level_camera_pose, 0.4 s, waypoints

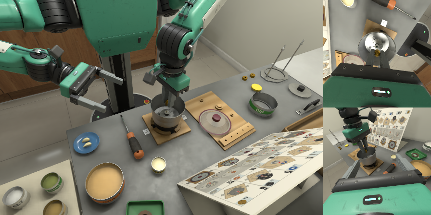R -128 368 383, 94 26 -23, -23 0 -97, 110. L 46 422 415, 0 100 0, -63 1 78, 17. Base. Camera 550, 4 74 67, 100 -6 0
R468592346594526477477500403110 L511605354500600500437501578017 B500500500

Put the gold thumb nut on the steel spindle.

L512610354500600500440500580000
